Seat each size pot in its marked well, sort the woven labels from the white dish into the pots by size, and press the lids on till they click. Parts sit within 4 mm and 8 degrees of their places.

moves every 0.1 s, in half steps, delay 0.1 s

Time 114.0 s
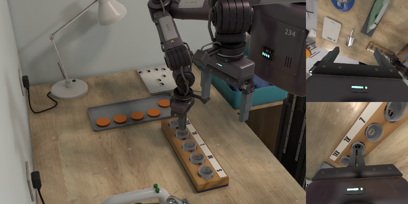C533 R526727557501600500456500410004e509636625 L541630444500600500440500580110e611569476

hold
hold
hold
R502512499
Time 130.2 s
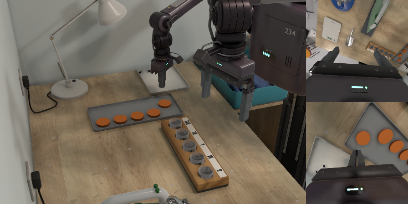C533 R508726631500600500447500415004e563625671 L541630444500600500440500580110e611570476

R512500393
R512498393
R515498395
R517498394
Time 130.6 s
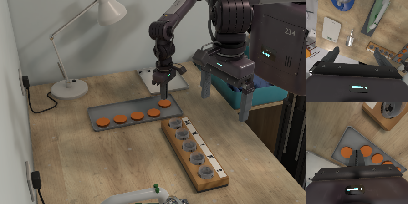C533 R510726607500600500447500415004e547628666 L541630444500600500440500580110e611570476

R521498395
R524498396
R526498395
R528498397
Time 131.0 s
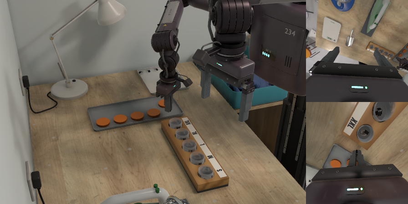C533 R514726584500600500447500415004e528630654 L541630444500600500440500580110e611569476

R533498397e425510402
R535498399e433504393
R538498400
R540498399e453504385
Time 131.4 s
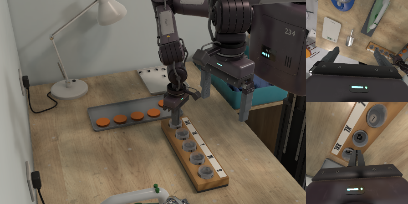C533 R521726562500600500447500415004e512632632 L541630444500600500440500580110e611569476

R542498401e463494377
R543498403e475480369
R545498402e486486376
R543498405e499500385
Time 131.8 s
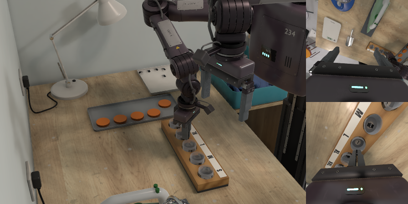C533 R529726540500600500447500415004e504631606 L541630444500600500440500580110e611569476

R537500419e505498404
R530502436e509484422
R519504460e509488449
R511504482
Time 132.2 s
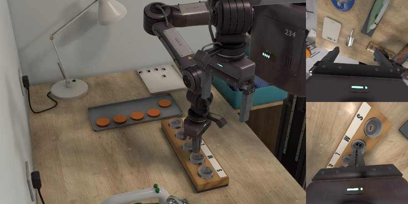C533 R537727523500600500447500415004e504629584 L541630443500600500440500580110e611570476

R505502494
hold
hold
hold
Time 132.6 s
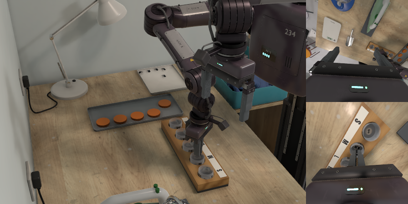C533 R537727522500600500447500415004e505629580 L541630444500600500440500580110e611569476

hold
hold
R501500504
hold
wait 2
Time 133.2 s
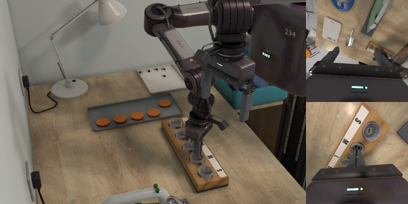C533 R537728522500600500447500415004e505629581 L541630444500600500440500580110e611570476

R501512502
R501526502
R501532502
R501530502
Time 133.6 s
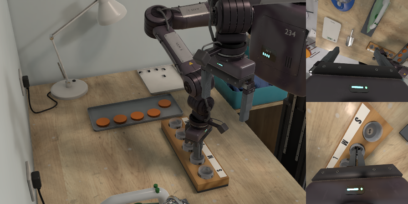C533 R537731522500600500447500415004e505631580 L541630444500600500440500580110e611570476

R503522501
R503514501500500500510
R501506502
hold
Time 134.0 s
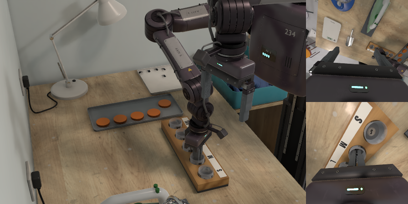C533 R537736522500600500447500415004e505634580 L541630444500600500440500580110e611570476

hold
hold
hold
hold
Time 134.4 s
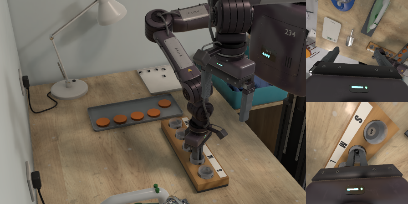C533 R537736522500600500447500415014e505634580 L541630444500600500440500580110e611570476

hold
R503476501
R501456504498500501500
R498450507
R495458518
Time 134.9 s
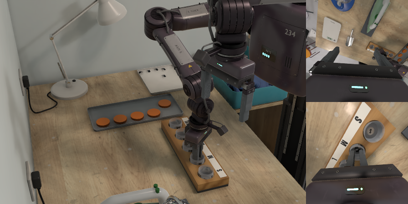C533 R537731522500600500447500415014e505632581 L541630444500600500440500580110e611570476

R483474545e492478547
R472488576500500500505
R463496596500502500500
R460500605500504500500
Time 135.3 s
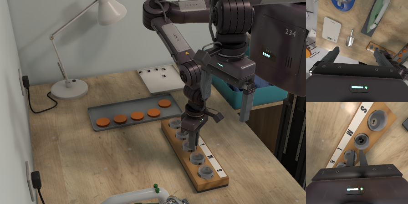C533 R533725532500600499447499415014e503627593 L541630443500600500440500580110e611569476

R460498605
R460498605502502499500
R462500604502504499500e536498614
R466500605e549500615
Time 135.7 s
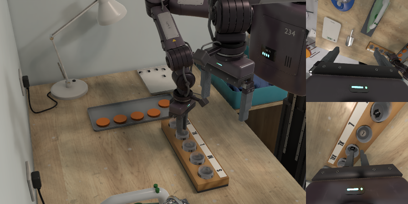C533 R524725555500600499445500416019e506627620 L541630444500600500440500580110e611569476

R469498606501502502500e563506614
R472498610501504502500
R476498608
R478500610502504499500
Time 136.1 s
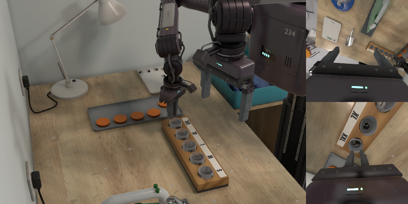C533 R516725578500600499443499418019e521628647 L541630444500600500440500580110e611569476

R484500610
R488500609500502500500
R491498610500504500500e593496550
R494498613e583478537
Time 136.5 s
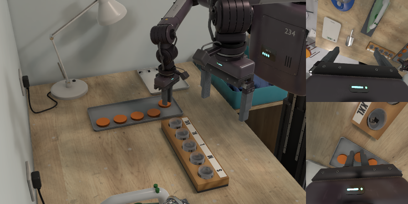C533 R512726602500600499441500419019e544632664 L541630444500600500440500580110e611570476

R496498614501502502500e578472528
R500498611501502502500e574478521
R501498611503504501500e567486514
R501498611e557488509
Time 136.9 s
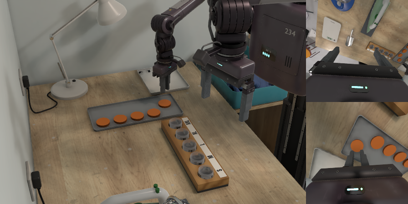C533 R511725627500600499440500420019e563627671 L541630444500600500440500580110e611570476

R501498611500502500500e548490506
R501498611500504500500e534492502
R501500611e528490502
R501498611500502500500e517490501
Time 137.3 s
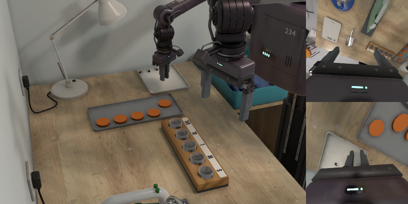C533 R511725652500600500437500422019e574625673 L541630444500600500440500580110e611570476

R501498611500504500500e506492500
R501502609e498494501
R502512598503502501500
R503526581502504499500
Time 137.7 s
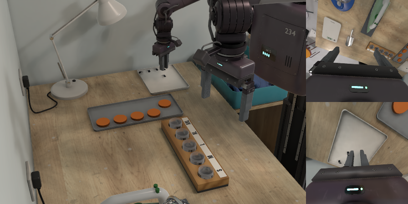C533 R510726676500600499436499423019e577623673 L541630444500600500440500580110e611570476

R501544548
R502554518
R503542501
R502524499
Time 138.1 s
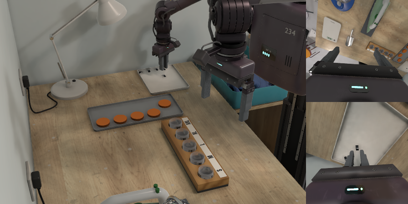C533 R510735688501600499435500424019e571625673 L541630444500600500440500580110e611570475

R502510499501500502500e498514501
Re502510499
hold
hold
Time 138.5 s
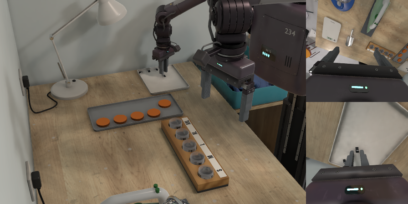C533 R510738688500600500434500424019e570627673 L541630444500600500440500580110e611570476

hold
hold
hold
R503498497
R505498496
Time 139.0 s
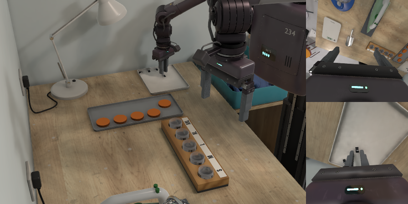C533 R510738688500600500434500424019e570627673 L541630444500600500440500580110e611570476

hold
hold
hold
R502508499
R502518499
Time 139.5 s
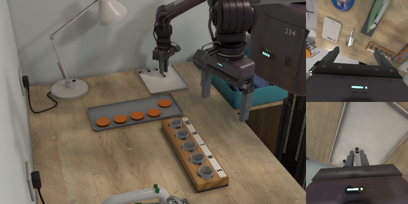C533 R510738688500600500434500425019e571627673 L541630444500600500440500580110e611570476

R504518499
R502514499
hold
R504500499
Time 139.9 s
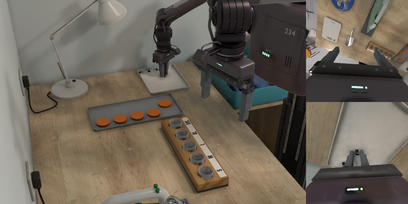C533 R510742688500600500434500425019e569628672 L541630444500600500440500580110e611570476

R504498499500500500481
hold
hold
hold
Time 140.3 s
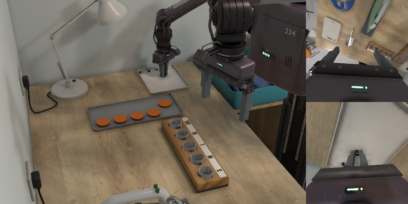C533 R510743688500600500434500425010e569629672 L541630444500600500440500580110e611570476

hold
hold
hold
hold
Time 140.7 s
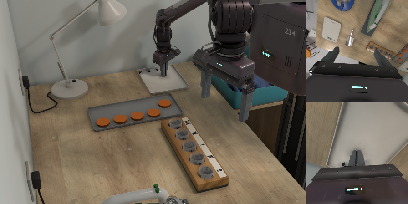C533 R510743688500600500434500425004e569629672 L541630444500600500440500580110e611570476

R502476499
R504454499
R505436494
R503430482e523478501
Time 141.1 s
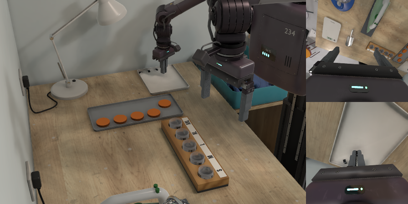C533 R511736688500600500434500425004e571626673 L541630444500600500440500580110e611570476

R502444453e523490501
R503468422500502500500e517498501
R501486403500504500500e506506500
R502496394500508500500e498510501
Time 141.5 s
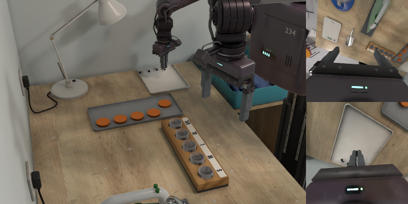C533 R511726675500600500434500425004e577623673 L541630444500600500440500580110e611570475

R501498391500514500500e490514501
R501498391498518501500e477512499
R504498392498518501500e468516498
R504498392500518500500e457516497
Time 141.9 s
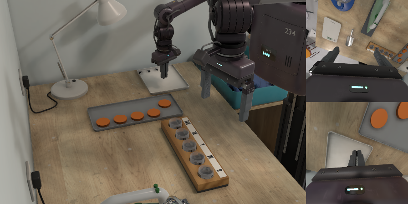C533 R510726651500600500426500433004e575625673 L541630444500600500440500580110e611570476

R503498390500520500500e446516494
R503500390497520499500e436512491
R502500392498520501500e428510485
R504498392500518500500e418510480
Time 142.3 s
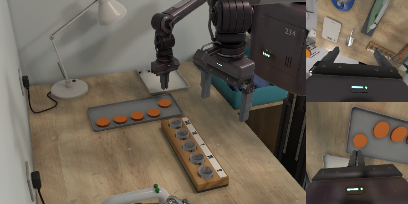C533 R510726627500600500417500444004e565629672 L541630444500600500440500580110e611570476

R508498393500518500500e411510469
R510498392500520500500e404504463
R514498393498520501500e405502450
R518498391498520501500
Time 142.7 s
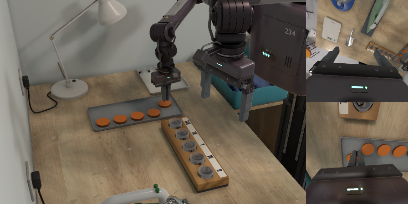C533 R512726604500600500410500456004e546630666 L541630444500600500440500580110e611570476

R523498394500520500500
R526498395500520500500
R528498395498520501500
R532498396497518499500
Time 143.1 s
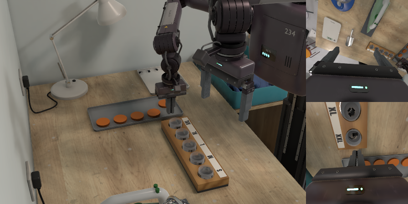C533 R516726580499600500405500470004e525630651 L541630444500600500440500580110e611570476

R536498396499518498500e427498387
R541498397500520500500e436498378
R541498399501520502500e449502378
R543498403500518500500e465510381
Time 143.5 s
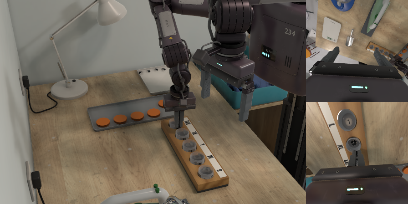C533 R524726558500600500401500484004e509630627 L541630444500600500440500580110e611569476

R539498416498516501500e479508400
R532500435498512501500
R521504460
R510506480
